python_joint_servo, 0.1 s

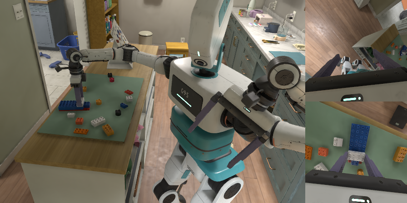R joints 75 73 -66 82 -96 98 29, 455 -509 57, 0 0 -100, -35 -94 0, 62. L joints 45 110 14 128 -40 95 -105, 250 285 321, 35 -25 -90, 40 -83 39, 128. Torso joints 351. Base. Camera 637 644 770, -40 -74 -53, -89 45 4
right.servo_j([1.306, 1.268, -1.157, 1.433, -1.668, 1.717, 0.504])
right.gripper.move(0.062)
left.servo_j([0.778, 1.922, 0.240, 2.239, -0.690, 1.665, -1.831])
left.gripper.move(0.128)
torso.move(0.351)
base.move(0.000, 0.000, 0.000)

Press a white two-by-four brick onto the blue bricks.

right.servo_j([1.305, 1.266, -1.156, 1.432, -1.669, 1.719, 0.504])
right.gripper.move(0.073)
left.servo_j([0.775, 1.925, 0.242, 2.238, -0.688, 1.664, -1.832])
